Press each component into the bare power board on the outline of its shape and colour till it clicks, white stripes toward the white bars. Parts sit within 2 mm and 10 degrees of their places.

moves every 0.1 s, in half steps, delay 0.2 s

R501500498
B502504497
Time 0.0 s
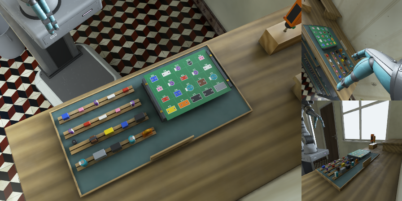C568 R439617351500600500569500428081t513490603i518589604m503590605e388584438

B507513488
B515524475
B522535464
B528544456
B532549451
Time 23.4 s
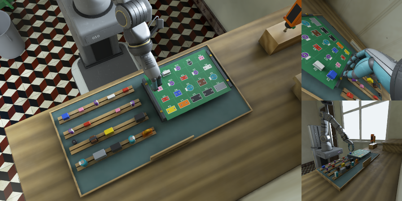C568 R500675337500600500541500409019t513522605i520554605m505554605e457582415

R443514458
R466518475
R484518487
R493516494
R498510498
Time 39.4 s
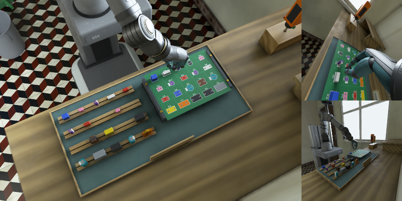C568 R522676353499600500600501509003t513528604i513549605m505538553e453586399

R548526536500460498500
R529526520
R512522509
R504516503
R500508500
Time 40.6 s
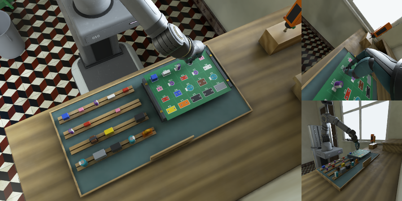C568 R534682362500600500589500545003t513528604i513549605m505538553e460593388

R498510500
R498508500
R500508500
hold
hold
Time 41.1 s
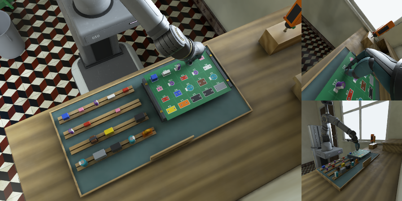C568 R534684362499600500589501545003t513528604i513549605m505538553e461594387

R500504498500516502500
R500504498500532502500
R500502498500544500500
R498504498500550500500
R498502498500550500500
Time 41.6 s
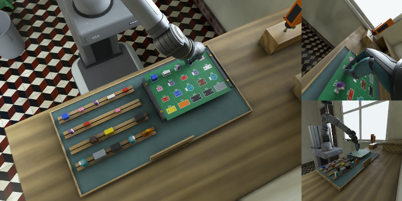C568 R534684362498600500592502538003t513528604i513549605m505538553e461593388

R498500498500550500500
R498500498500550500500
R498500498500550500500
R498500498500550500500
R498500498500550500500
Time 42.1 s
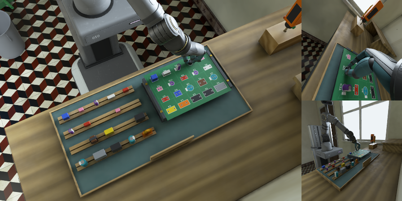C568 R534685362498600501600502504003t513527604i513548605m505538553e460589394

R498502498500550500500
R498502498500550500500
R498502498500550500500t504510497i502491497
R498502498500548500500t505511497i501490497
R498500498500534500500
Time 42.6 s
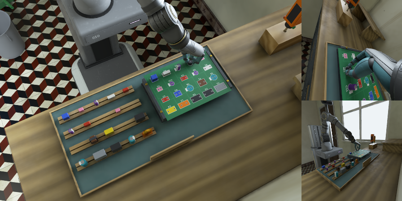C568 R534685362499600502595502468003t510528604i513548605m505538553e461586401

Rt507512497i501491497
R498500498500496500500
hold
hold
Rt509511497
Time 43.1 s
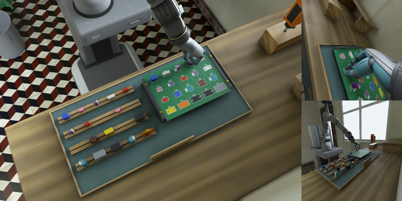C568 R534685362499600502586502449002t509528604i514548605m505538553e464585407

hold
Rt506508498i500494498
Rt501502499i500498499
R498498500t499500500i500501500
Rt499499500i500501500
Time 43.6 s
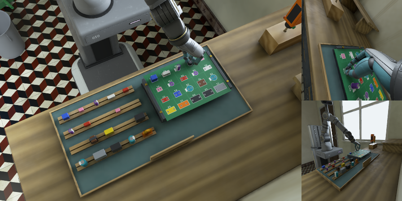C568 R534685362499600502588502452003t510528604i514548605m505538553e464585406

R498498498t500498500i500502500
Rt501498500i500502500
R500496498t501495500i499506500m500500502
R500490500t502497500i499507500m500499504
R500482498t503498500i499505500m500497505
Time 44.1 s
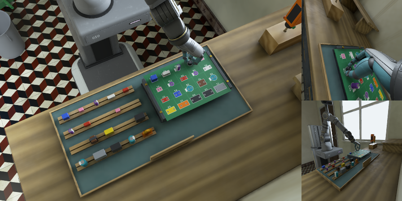C568 R534685362499600502588502452006t509525604i514550605m505538553e464585406

R507478493498500500500m500500504
R513480486496500497500t502500500m500500504
R520488484i500499500m500501504
R518500483i500499500m500500504
R510512490m500500502
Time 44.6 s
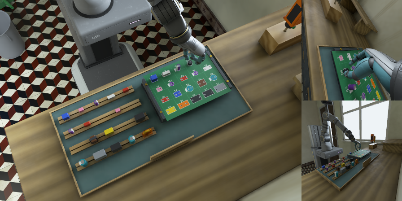C568 R536681361499600501588501452012t512522604i513557605m505536558e464584408

R505518495m500500501
R500524498
R498528500
R498530502
Rt500500501
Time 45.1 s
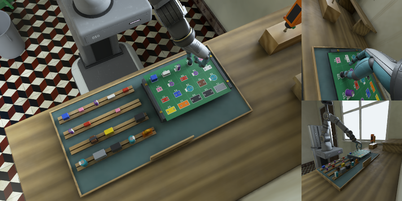C568 R538682359500600500588500452012t513522604i513556605m505536562e465586405

hold
hold
R504510499t499498502
R504494499
R506486499t498496502
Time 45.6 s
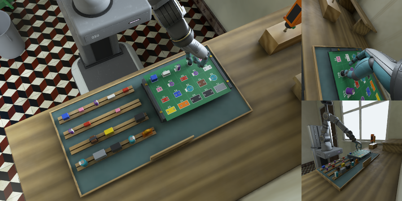C568 R537683359500600500588500452009t514524603i513556605m505536562e466586405

R504482499t498497502
R500478498t499499501
R498478498t501501499
hold
R500492500
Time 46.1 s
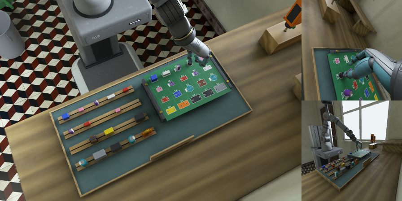C568 R538680359500600500588500452013t512521606i513556605m505536562e465585407

hold
hold
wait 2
Rt500497501i500505501m500500504
Rt499487502i500516502m499503518
Rt500476501i502525501m498521536
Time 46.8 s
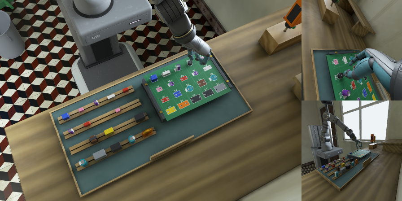C568 R538678359500600500588500452011t513522604i513556605m505536562e464585408

Rt500472498i505526498m498544538
Rt500479497i507518497m501545524
Rt500488497m502534507
Rm502517500
hold
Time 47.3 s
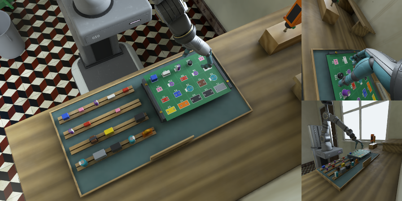C568 R538678359500600500588500452072t513494605i517586605m504573606e464585408

R496498497t500505501i500498500m500499499
R484492489500502500500t500512501i500493500m500491499
R464484478500504500500t500516501i500489500m500488500
R437480460500512500500t500513500i500491499m500487500
R411482445500522500500t500512500i500491499m500487500
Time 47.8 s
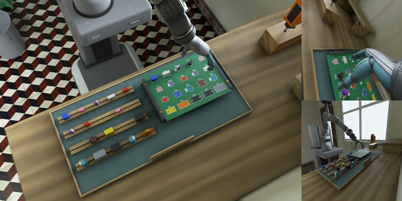C568 R537678359500600500588500452077t513495604i520584606m505585605e464584408

R395486435500530500500t500513500i500488500m500488500
R387490432500532500500t500514500i500487500m500488500
R386494429500534500500t500512500i500488500m500488500
R386496429500534500500t500506500i500491500
R386500429500534500500i500498500m500498500
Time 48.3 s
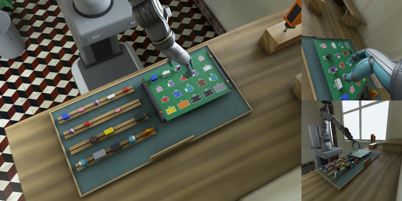C568 R520675348501600500579500439038t513515605i520566605m505565605e457582411

R386502429500534502500t500499500i500499500m500499500
R384504429500534502500t500501500i500498500m500499500
R388506430500534502500t500504499m500497500
R395510435500530500500t500501500i500499500m500499500
R405512444500526500500t500502500i500499500
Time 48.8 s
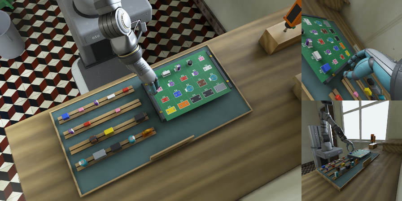C568 R496675333500600500562500421024t513521605i520558605m505558605e454582411

R426516454500520500500t501506499i500497499m500497499
R444516466t500499500i501500500m501500500
R466518479t500504499i500498500m500497500
R482516488t500498501i500501501m500500501
R493514494t500502500i500499500m500499500
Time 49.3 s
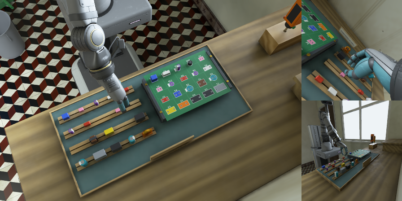C568 R478677322501600500547500412017t513526604i520555605m505555605e452583405

R496510497t500498500
hold
Rt500498500
hold
hold
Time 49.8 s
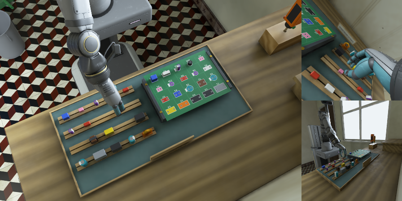C568 R476680321500600500547500412017t513525604i520555605m506554605e451584403

R500514500
R500526500
R500540500
R500544500
R498540500
R498532500t500502500i500498500m500498500
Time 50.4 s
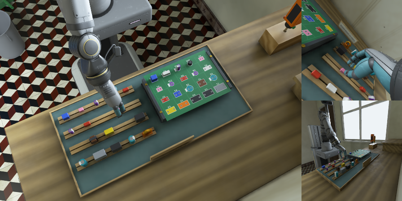C568 R476683321500600500547500412018t513524604i520555605m506554605e451585401

R500520498t500504500i500496500m500495500
R500512498i500496500
Rt500504500i500495500m500495500e507502497
Rt500503500i500495500m500495500
R500494500t500503500i500495500m500495500
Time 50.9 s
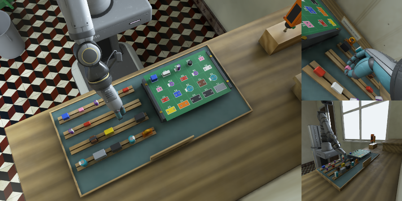C568 R476690321500600500547500412012t513527604i520552605m506551605e448587396

R504484503t500501500i500499500m500499500
R520470514t500506498i499498499m499498498
R541460527t501512496i498496498m499496497
R570456547500502500500t501514495i498494498m499494497
R593460562t501512496
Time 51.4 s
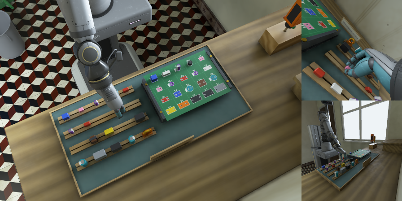C568 R476688321500600500547500412008t513528605i520548606m506548606e451586398

R604466569t501512496i499493497m500493497
R604472569
R603478566m500494497
R604482569e521496537
R608484571502502500500
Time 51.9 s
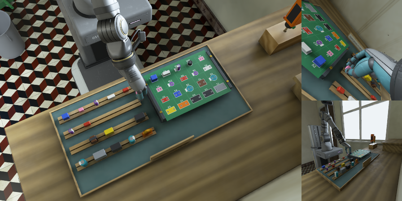C568 R494680333500600500546500411006t513529604i520548605m506547605e457583410

R613486574
R619488578
R620492580
R621496578
R613504574
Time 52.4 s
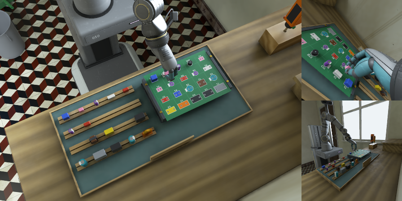C568 R517677348500600501545501411006t513529604i520548605m506547605e462582417

R600510568
R578516555
R557520540500502498500
R532520521
R516520510
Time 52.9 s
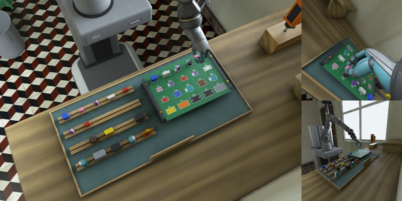C568 R539678363499600500545501411006t513529604i520548605m506547605e474585423

R506514501
R500510500
hold
hold
hold
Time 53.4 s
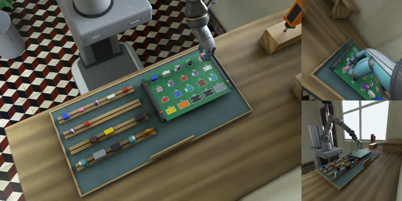C568 R544682366500600500544500410006t513529604i520548605m506547605e478588425

R500500498500488500500
R501500496500480500500
R499502496500480500500
R498504498
R498508498
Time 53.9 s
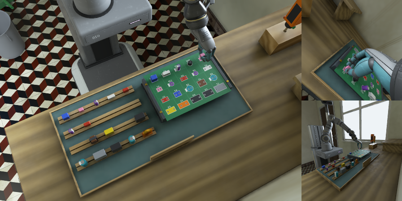C568 R544682366500600500550500414006t513529604i520548605m506547605e478587424

R498510498
R498510498
R498508500
hold
R498502500
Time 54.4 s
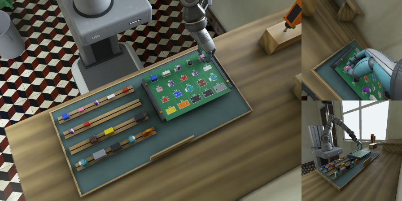C568 R544684366500600500553500415006t513529604i520548605m506547605e478588423

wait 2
R498504500t501518493i498491497m499491496
R498510500t502521491i498490496m499490495
R498516500
R498522500
R498522500
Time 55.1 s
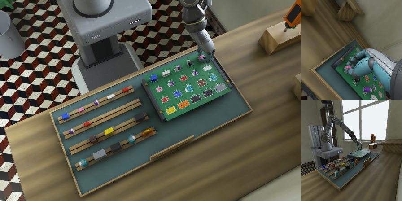C568 R544685366500600500553500415005t513530604i520548605m506547605e479588423

Ri498490496
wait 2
R498510500t501511496i499495498m499495498
R496500499t501500500i501500500m500499500
Rt500499500i500501500m500501500
R498500500t500499500i500501500m500501500
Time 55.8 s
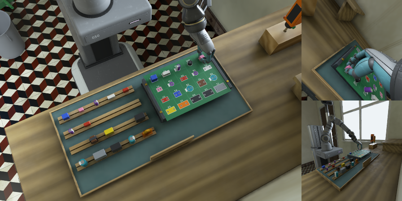C568 R544685366501600500553500415005t513530604i520548605m506547604e480588423

Rt500498500i499502500m500502500
R498498498
R498488498
R499476496
R504470491m500501500
R508476483i500501500m500502500
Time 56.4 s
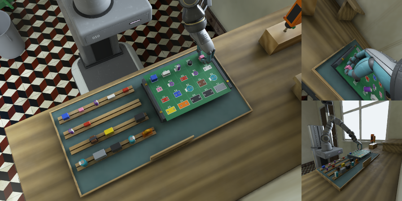C568 R544684366500600500553500415011t513527604i519551605m506550605e479588423

R508486479i501501500m499503500
R508498481t500499500i501501500
R505510487t500499501
R501518494
R498526498m500500501
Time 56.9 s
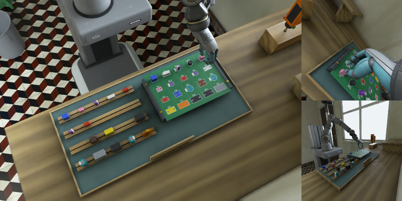C568 R545681363500600500553500415013t513527604i520552605m506553605e477587421

R496530499i500501500
R496532497t500499500
hold
Rt500496501
hold
